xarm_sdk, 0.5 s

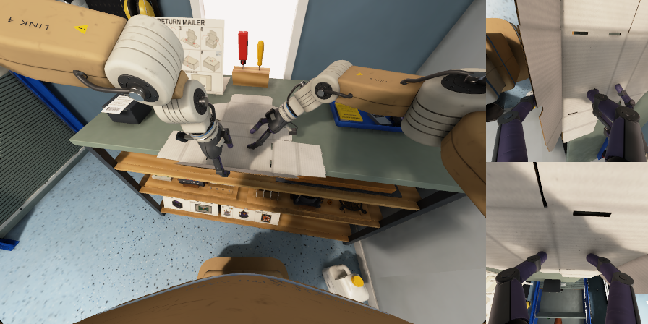R 544 -34 18, 9 65 -76, -99 15 1, 63, tips 0 -40 147, 0 39 147. L 410 43 67, 29 -24 -93, 95 -8 31, 69, tips 0 40 146, 0 -45 147. Base. Head 0 52. Camera 103 0 434, 62 0 -79, 0 -100 0
right.set_servo_cartesian([543.8, -33.7, 18.3, 179.5, 40.9, -98.7])
right.set_gripper_position(426)
right.move_thumb(0.0, -40.4, 146.6)
right.move_index(0.0, 39.4, 146.8)
left.set_servo_cartesian([409.8, 43.0, 67.2, 161.5, 11.6, 81.4])
left.set_gripper_position(463)
left.move_thumb(0.0, 40.3, 145.7)
left.move_index(0.0, -45.0, 146.9)
base.move(0.0, 0.0, 0.0)
head.move(0.0, 51.6)

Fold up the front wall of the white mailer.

right.set_servo_cartesian([543.3, -34.6, 9.9, 180.2, 40.2, -98.3])
right.set_gripper_position(453)
right.move_thumb(0.0, -40.9, 146.1)
right.move_index(0.0, 41.7, 148.1)
left.set_servo_cartesian([478.9, 30.1, 70.1, 177.3, 11.8, 81.3])
left.set_gripper_position(362)
left.move_thumb(0.0, 40.0, 145.9)
left.move_index(0.0, -34.1, 146.0)
base.move(0.0, 0.1, 0.0)
